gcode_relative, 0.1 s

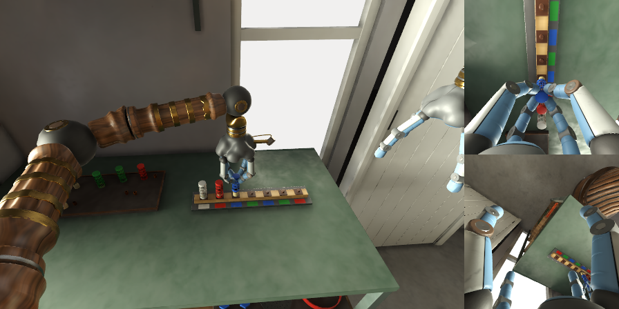R 628 -441 312, 0 0 -100, 0 100 0, 195, tips 0 -110 179, 109 0 179, 0 109 179, -109 0 179. L 701 51 124, 0 -1 -100, -58 -82 0, 20, tips 0 20 178, 19 0 178, 0 -20 177, -20 0 177. Base. Camera 124 6 663, 79 8 -61, 10 -99 0

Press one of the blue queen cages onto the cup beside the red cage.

T2 G91 G1 X0.5 Y-0.2 Z-2.1 A0.0 B0.0 C0.0 S5.0
